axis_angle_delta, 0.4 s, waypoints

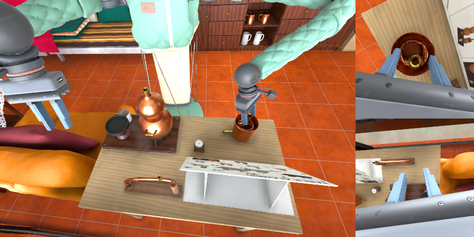R 801 -177 443, 34 3 -94, 9 -100 0, 34. L 578 397 141, 21 23 -95, 74 -67 0, 56. Camera 1022 148 762, -58 -8 -81, -3 100 -8

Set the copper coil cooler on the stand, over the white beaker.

right position: 0.0 0.0 0.0; rotation: 0.94 -0.27 -0.22 0.1
left position: 0.0 0.0 -0.1; rotation: 0.32 -0.87 -0.37 0.1; gripper: 1.6
